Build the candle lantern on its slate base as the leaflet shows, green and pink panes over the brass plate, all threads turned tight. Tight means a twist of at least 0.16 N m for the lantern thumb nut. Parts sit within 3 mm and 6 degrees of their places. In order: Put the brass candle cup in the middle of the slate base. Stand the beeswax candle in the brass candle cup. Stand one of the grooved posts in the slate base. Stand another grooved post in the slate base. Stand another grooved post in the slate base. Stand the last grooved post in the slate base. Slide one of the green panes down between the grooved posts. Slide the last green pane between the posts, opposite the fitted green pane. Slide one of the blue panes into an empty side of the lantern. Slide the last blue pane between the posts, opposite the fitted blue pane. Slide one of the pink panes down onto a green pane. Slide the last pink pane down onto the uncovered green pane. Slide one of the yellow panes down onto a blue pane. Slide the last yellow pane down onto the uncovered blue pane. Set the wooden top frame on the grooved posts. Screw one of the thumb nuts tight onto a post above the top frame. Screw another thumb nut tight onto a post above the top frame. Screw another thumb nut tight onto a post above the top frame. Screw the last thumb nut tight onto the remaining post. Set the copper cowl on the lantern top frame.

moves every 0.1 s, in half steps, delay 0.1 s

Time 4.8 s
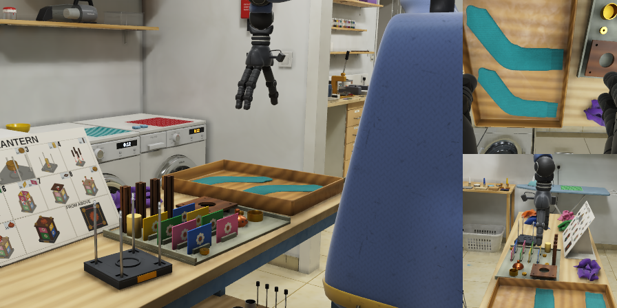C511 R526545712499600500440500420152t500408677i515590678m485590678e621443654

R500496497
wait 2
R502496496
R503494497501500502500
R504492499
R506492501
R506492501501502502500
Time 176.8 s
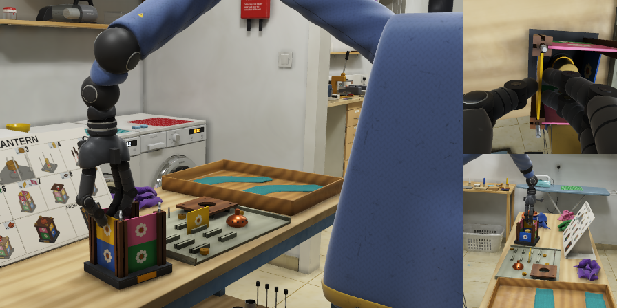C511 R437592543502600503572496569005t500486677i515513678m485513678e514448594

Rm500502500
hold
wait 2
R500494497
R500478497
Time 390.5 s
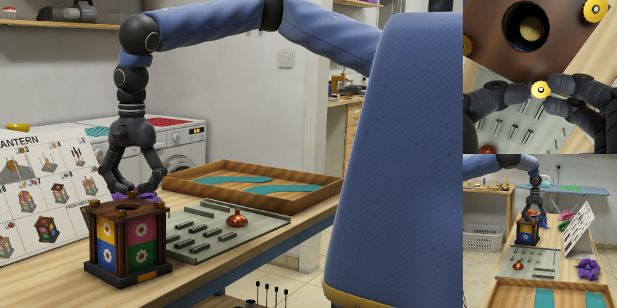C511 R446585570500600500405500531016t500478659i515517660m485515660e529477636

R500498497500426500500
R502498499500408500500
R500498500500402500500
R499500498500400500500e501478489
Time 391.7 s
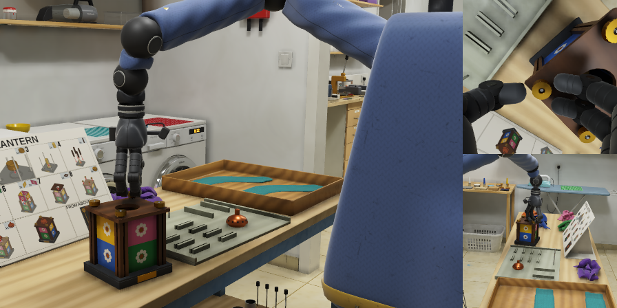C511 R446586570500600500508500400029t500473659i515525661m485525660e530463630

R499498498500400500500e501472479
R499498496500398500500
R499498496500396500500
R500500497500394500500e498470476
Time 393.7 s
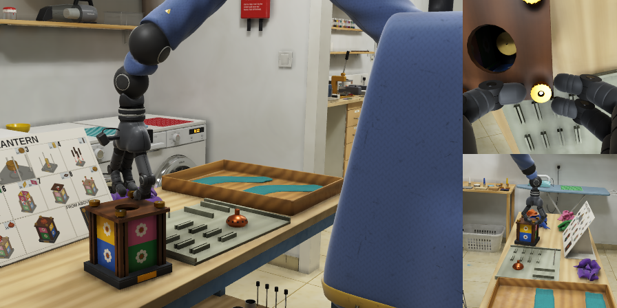C511 R446588569499600500435499576029t500473659i515525661m485525660e531429595

hold
hold
R499498496500502500500t500505500i500495500m500495500
R498496494t500506500
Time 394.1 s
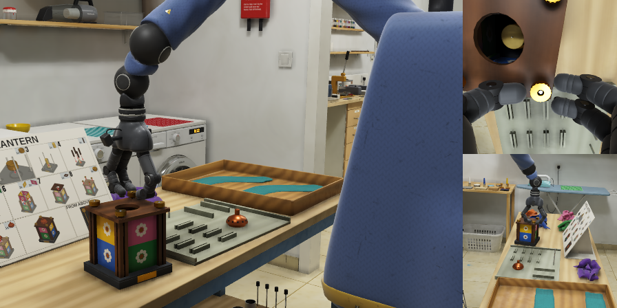C511 R446588570499600500427499568029t500473659i515525661m485525660e531429594

R499496496500502500500i500494500m500495500
Rt500503500i500494500m500495500
R500498497500502500500t500503500i500494500m500495500
Rt500498500i500494500m500495500
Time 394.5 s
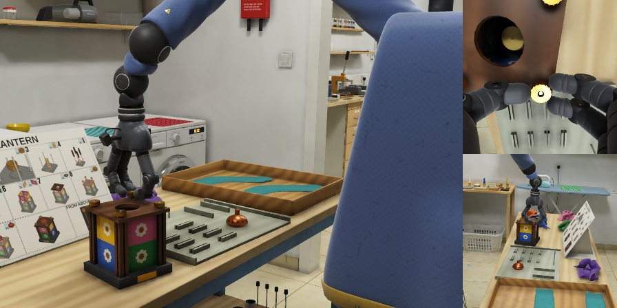C511 R446588569499600500428500569017t500479659i515518661m485519660e531429594

R500498497500504500500i500494500m500495500
R500498497500508500500t500501499i500499499m500499499
R502498496500518500500t500505498i500497497m500498498
R502500496502532499500t500508497i500496496m500496497e495526532
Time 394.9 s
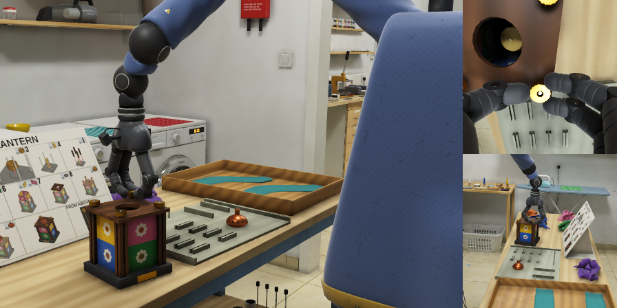C511 R446588570499600500430500571014t500478659i515514661m485515661e531429595

R500498497502552499500t500505498i500496498m500496498
R499498496500570500500t500505498i500495498
R499498496501590502500t500505498m500496498e496528537
R499498496501602502500t500507497i500494497m500495498
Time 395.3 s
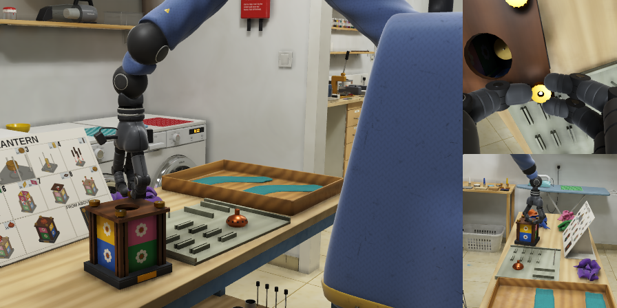C511 R446588569500600500459500591011t500480658i515514660m485514659e531434602

R497498497501606502500
R497498497500604500500e495536538
R499498498500604500500m500494498
R499498498502604499500
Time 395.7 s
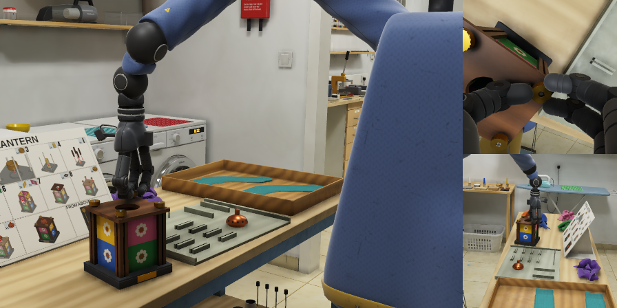C511 R446588569499600500523500597011t500481658i515514660m485514660e531440610

R499498498502604499500
R499498498500604500500e497536531
R500498497501604502500
R500496497501604502500
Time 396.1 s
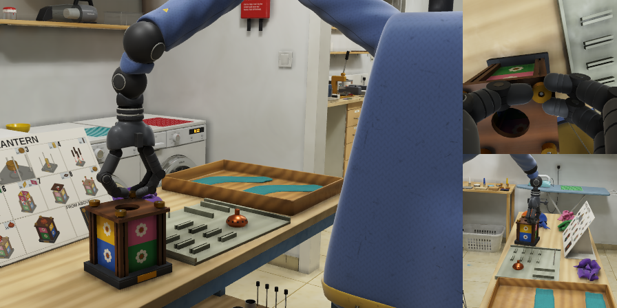C511 R446588570500600500588500548010t500481658i515514660m485514660e531447617

R499498498500602500500
R499498498500602500500e493538526
R500498497502604499500
R500496497502604499500e494534521
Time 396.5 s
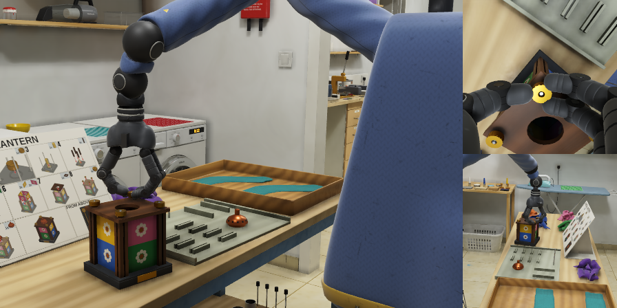C511 R446588570499600500597501475010t500481658i515514660m485514660e531455624

R500498497500604500500
R502498499500604500500e496534521
R502498499500604500500
R500496497502604499500
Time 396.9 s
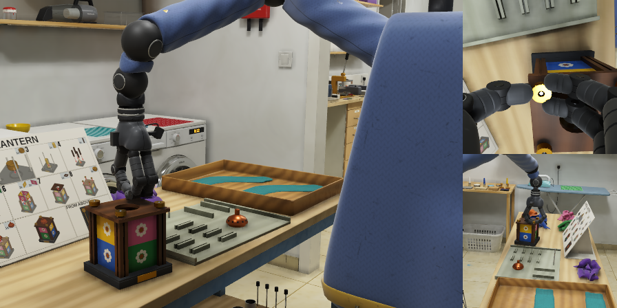C511 R446588570499600500554500416010t500481658i515514660m485514660e530462629

R500498497502604499500e495534517
R502498496501604502500
R502496496501602502500
R502498496500600500500e494530512
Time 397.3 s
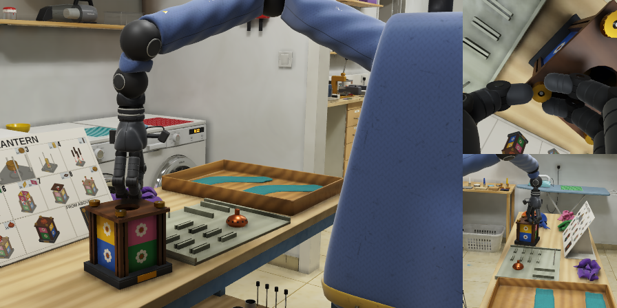C511 R446588570499600500482500402010t500481658i515514660m485514660e530468632

R502498496500600500500
R502496496500600500500
R502496496500598500500e495530509
R500498497500598500500
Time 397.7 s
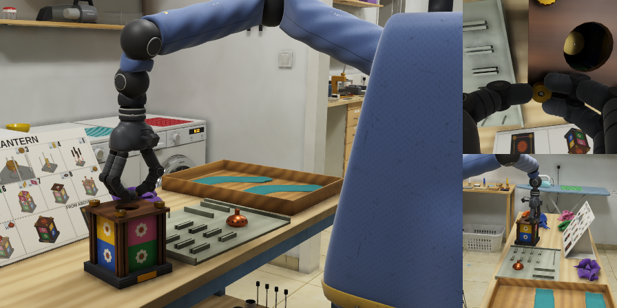C511 R446588570499600500421499438010t500481658i515514660m485514660e529474635

R501496494500600500500
R499496496500600500500e493526508
R499498496500590500500
R499496496500556500500
